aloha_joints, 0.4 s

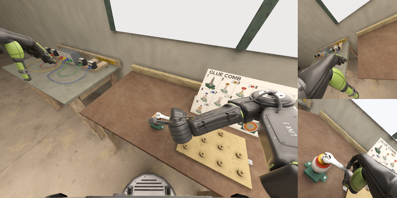R joints 84 35 -109 137 27 -105 120, 403 -129 83, 22 -5 -97, 93 -29 23, 4, tips 18 34 106, 19 61 109, 7 45 63, -11 43 56, -22 42 51. L joints 105 75 -62 103 86 -98 27, 433 391 381, 0 0 -100, -100 0 0, 96, tips 15 12 123, 21 -106 124, 4 -106 125, -13 -107 122, -28 -104 102. Torso joints 454. Base. Head 0 46. Camera 105 1 562, 69 0 -72, 0 -100 0
[1.836, 1.302, -1.081, 1.805, 1.503, -1.711, 0.476, 1.00, 0.015, 0.012, 0.123, 0.021, -0.106, 0.124, 0.004, -0.106, 0.125, -0.013, -0.107, 0.122, -0.028, -0.104, 0.102, 1.464, 0.608, -1.901, 2.383, 0.466, -1.834, 2.101, 0.04, 0.018, 0.034, 0.106, 0.019, 0.061, 0.109, 0.007, 0.045, 0.063, -0.011, 0.043, 0.056, -0.022, 0.042, 0.051, 0.454, 0.000, 0.000, 0.000, 0.001, 0.801]

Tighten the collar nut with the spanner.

[1.837, 1.299, -1.081, 1.801, 1.502, -1.711, 0.475, 1.00, 0.015, 0.012, 0.123, 0.021, -0.106, 0.124, 0.004, -0.106, 0.125, -0.013, -0.107, 0.122, -0.028, -0.104, 0.102, 1.508, 0.670, -1.824, 2.324, 0.680, -1.680, 1.999, 0.00, 0.018, 0.036, 0.105, 0.021, 0.049, 0.102, 0.007, 0.045, 0.063, -0.011, 0.043, 0.056, -0.021, 0.042, 0.051, 0.453, 0.000, 0.000, 0.000, 0.002, 0.800]
